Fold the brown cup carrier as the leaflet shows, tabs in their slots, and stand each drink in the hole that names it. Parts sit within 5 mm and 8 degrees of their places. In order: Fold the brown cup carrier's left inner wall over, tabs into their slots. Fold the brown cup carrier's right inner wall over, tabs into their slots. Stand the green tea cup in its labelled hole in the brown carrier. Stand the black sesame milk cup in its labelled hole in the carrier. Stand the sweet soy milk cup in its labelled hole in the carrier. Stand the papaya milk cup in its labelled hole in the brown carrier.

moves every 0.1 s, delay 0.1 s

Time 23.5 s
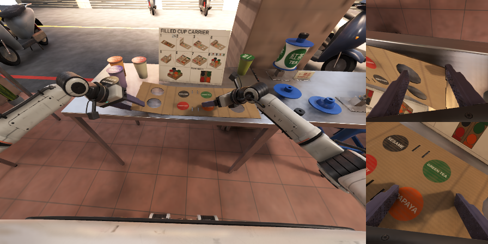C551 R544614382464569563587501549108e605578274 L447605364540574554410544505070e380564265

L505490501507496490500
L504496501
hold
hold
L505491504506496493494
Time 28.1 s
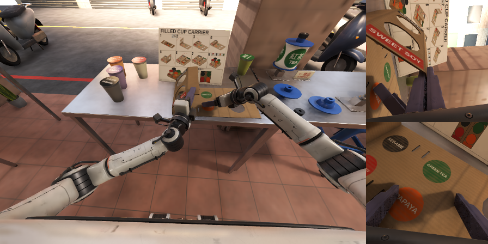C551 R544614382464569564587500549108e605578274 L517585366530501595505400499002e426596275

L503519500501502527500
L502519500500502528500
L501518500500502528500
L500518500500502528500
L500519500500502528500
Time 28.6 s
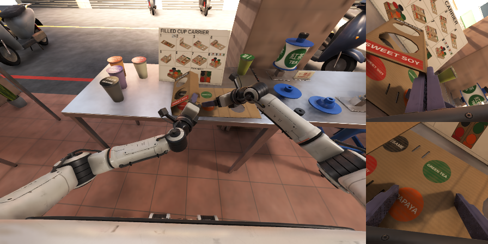C551 R544614382464569563587500549108e605578274 L518593366527512595549413497002e427589282

L499518500500502528500
L497517500500501527500
L496517500500501527500
L495517500500501528500e505487512
L495515500500501527500
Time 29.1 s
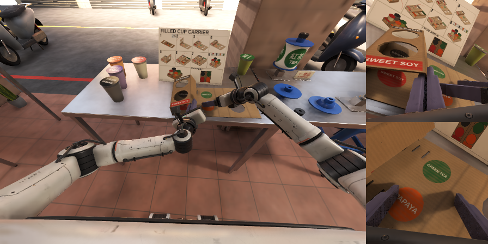C551 R544614382464569563587500549108e605578274 L516602366518522596586449495002e431584288

L495513500500501525500
L495512501500501523500
L495511500500501521500
L495509500499500518500
L498510500499500513500
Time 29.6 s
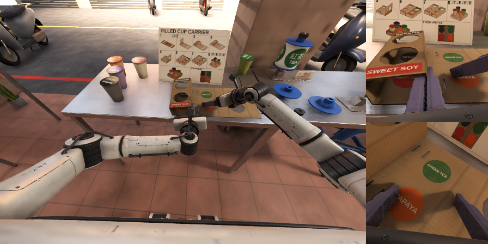C551 R544614382464569563587500549108e605578274 L514608366507525596600493495002e435581291

L502511500499501507500
L505508500499501503500
L507508500
L509508500
L511508500
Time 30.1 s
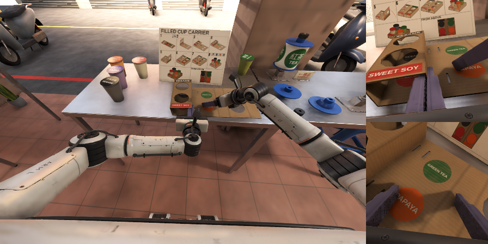C551 R544614382464569563587500549108e605578275 L515609366505526597600500495002e438581292

L511508500
L511508500
L512508500
L510505500
L504506500
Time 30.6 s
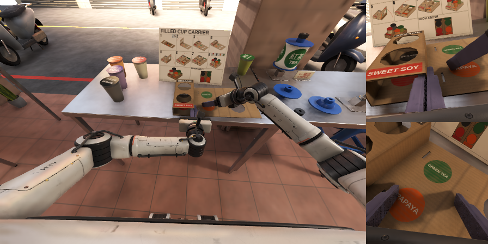C551 R544614382464569563587500549108e605578274 L518610366504526597600501495002e442581292

L498507500
L497507500
hold
hold
L500506500499501499512
L501504501
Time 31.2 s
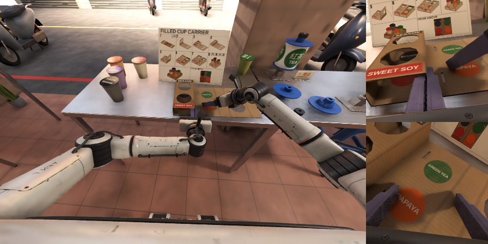C551 R544614382464569563587500549108e605578274 L518610366504526597600500495002e441581292

hold
hold
hold
hold
hold
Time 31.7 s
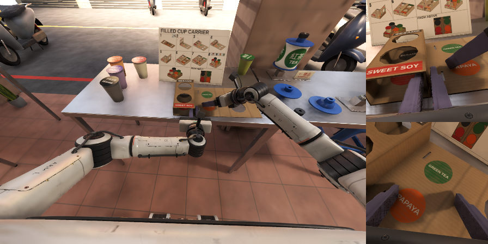C551 R544614382464569563587500549108e605578274 L518611366506526596600500494014e441581291

hold
L499497485
R500511496 L499492469500500500503
R501498495 L499486465
R501482494495500503497 L499480471500500500515
R492465495497499508500 L498472481501500500500
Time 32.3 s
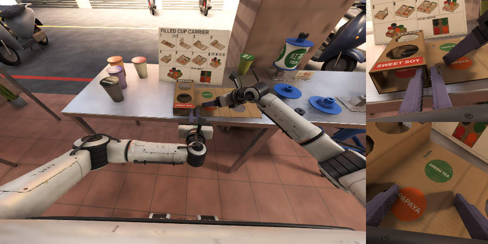C551 R544611380463570561587503548108e606576274 L517605352506527596600500493026e438582290

R480458493499498515491 L497466495504502500530e492487508
R467453493499497525500 L496468518512511498500e470480509
R460448493499497534496 L496473536520521497522e449476505
R464440494500498538500 L499478538518529498500e442471501
R475434496501499538496 L506484530511533500514e447466499
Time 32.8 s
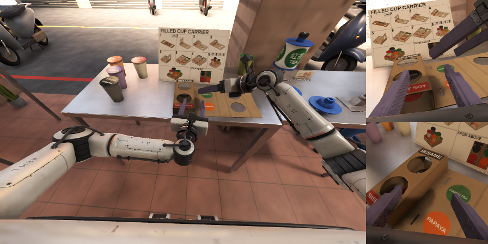C551 R528583376431544558573546552095e605578273 L516588362534503594594501466072e419571293

R488432499501500537500 L510494522502534505500
R499432501500501536500 L510503517495533510510
R511433503500502536500 L505510514489530515500
R521435505500504536495 L498513511484526519500
R528443507499505534500 L489511509482518521500
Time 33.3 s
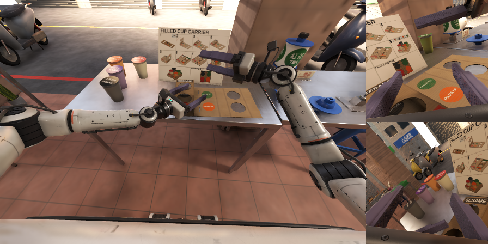C551 R528549377420495560533579551086e599586271 L520589371576520562562508422096e406549295

R532451508498504531500e481514499 L481508509482512522500
R538456509497505530497e481512500 L475503510482508522500
R547458513496506532500 L468498508481503523500
R555463516494507534500 L470494505485500520500
R561474520491508535500 L484495503492500511500
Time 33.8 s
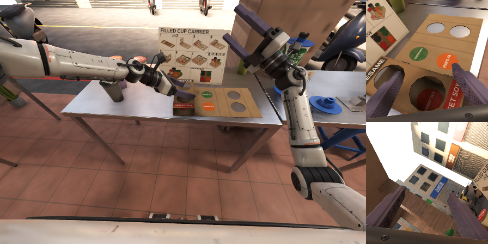C551 R553521383447452570479588544083e590591271 L505590376565568534546500411096e420513299

R563487523488508535495 L497501500498500504500
R562499526486507534500 L501502500500500501500
R557509526484506533500
R551521527481506532500
R546535528478506531495e556453495
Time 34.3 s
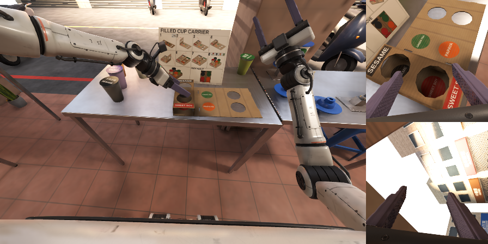C551 R582520395485452586435571528078e606582269 L504590376563571532546500411096e422511299

R542549527475506529500e536459499
R529558525473504526500e525462503
R519563520471502524500
R509568513469501523497
R498571505467500520500
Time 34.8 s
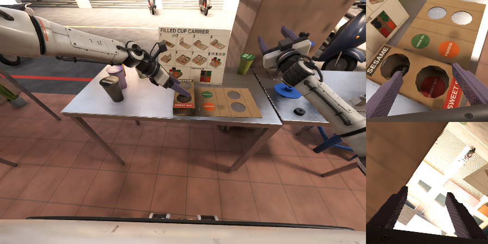C551 R600553409508504600406534506070e618562271 L504590376563571532546500411096e422511299

R491572495465499518500
R488570484464499516500
R486566473463499513500
R486561462462499510500
R490553452462499508500
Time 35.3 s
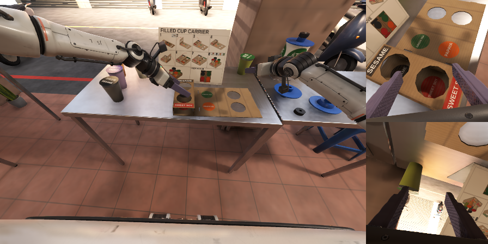C551 R595587400500561579401508493070e618553276 L504590376563571532546500411096e422511299

R495545443462500507500
R500534437463501505500e495489508
R506522435464501503500
R511511439468502501500
R512504446473502500500
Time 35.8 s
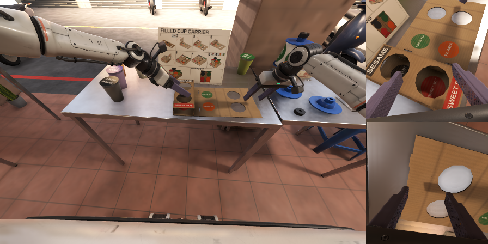C551 R596606368492597523400494494070e616548279 L504590376563571532546500411096e422511299

R509500461481502500500
R504499482491502499500
R501500496497501499500
hold
hold
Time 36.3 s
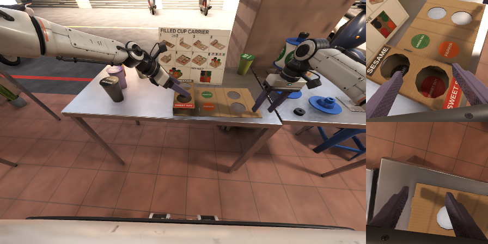C551 R599606354493600501400493498070e615547280 L504590376563571532546500411096e422511299

hold
hold
L500499499
L500499498
hold
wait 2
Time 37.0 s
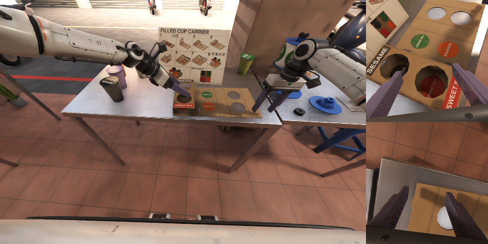C551 R599606354493600501400493498070e615547280 L504590375563571532546500411096e422511298

R499514500 L501515499
R498527500 L501528499
R498524501500499500500 L501526500
R499514501 L500515500501499500500
R500508499 L500510499
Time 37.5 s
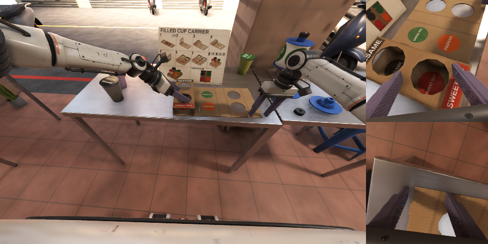C551 R598615354493600501400493497070e614551280 L505600375562571533546500411096e422517300

R500507500 L500509499
L500508500
hold
hold
R500504500
hold
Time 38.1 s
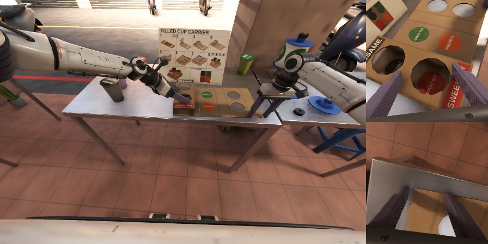C551 R598616355494600501400494497070e614551280 L505600376563570534547501412096e422518301

L500508498499501501500
hold
hold
R494503501 L500510499
R490502501 L499512499
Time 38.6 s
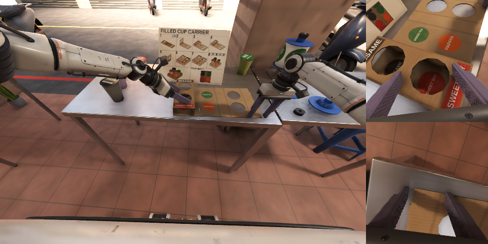C551 R597616355494600501400494497071e614551280 L505600376564569534546501411096e421519301

R488502501 L499512498
R490502501
R494501501503500502500
R494500501506500502500
R493500501508500503500e516499484
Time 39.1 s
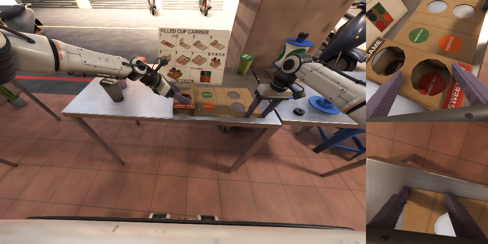C551 R595616355495600507400495498072e616552278 L505600376564569534546500411096e421519301

R493499501509500505500e518500480
R493497501511501507500
R494496502512502508500
R494493502512503510500
R495491502513504512500
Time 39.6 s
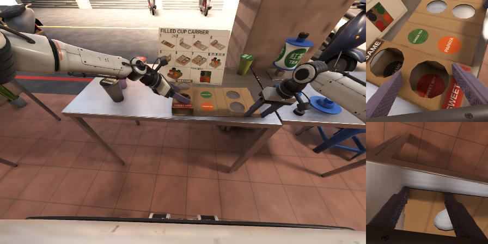C551 R594614355485595527401485499071e626553265 L505600376564569534546500411096e421519301

R495488502513505513500
R495487502513505513500
R495486503513506514500
R494484503513506515500
R494483502513507515500
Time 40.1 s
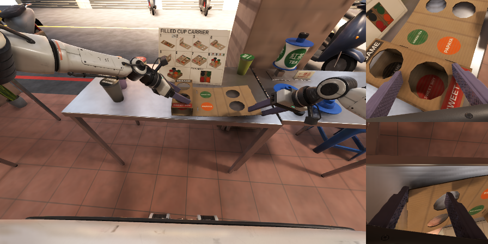C551 R593606356467577555409459503071e635552249 L505600376564569534546500411096e421519301

R494482502513507516493
R494481503514508516500
R494481505514509514485
R494482506513509510500
R494484506512509506500
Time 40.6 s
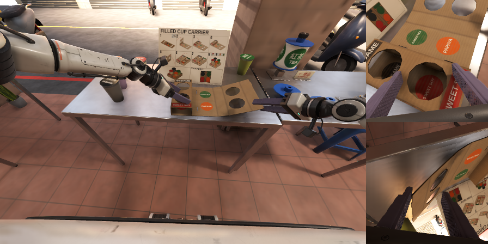C551 R591596358464552578421439504056e639547236 L505600376564569534546500411096e421519301

R493485505511508504489
R492487504509506503500
R490489503508505501500
R491489503507505500500
R492489504507506501500e497520496
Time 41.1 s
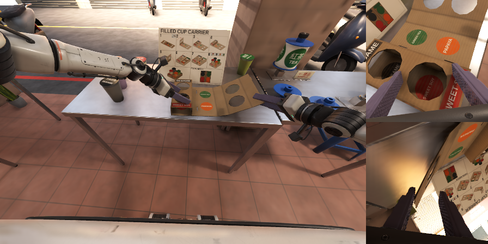C551 R587589359473538588423436503046e639549233 L505600376564569534546500411096e421519301

R492489505509507500493e493531497
R489488507513510497500
R486485508517512495492
R487484508518514494500
R488485507518514494495
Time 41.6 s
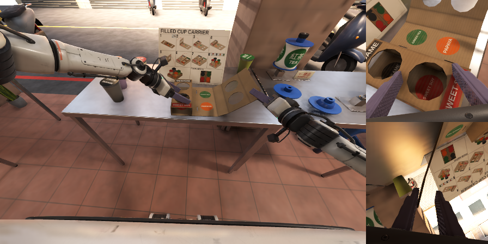C551 R582583362491516598419441503031e628576233 L505600376564569534546500411096e421519301

R487487505518512492500e455557501
R488490503517511490496
R487491502517510489500
R486491501515509487488
R483491501512507486500
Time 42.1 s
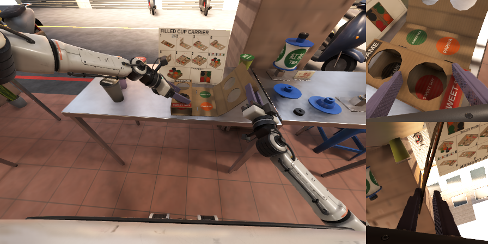C551 R575577363511484598410457503011e603602232 L505600376564569534546500411096e421519301

R480491501508504485489
R476490501504501484500
R474491501501500483500e501498512
R473492502500500483500
R478495502501499486500
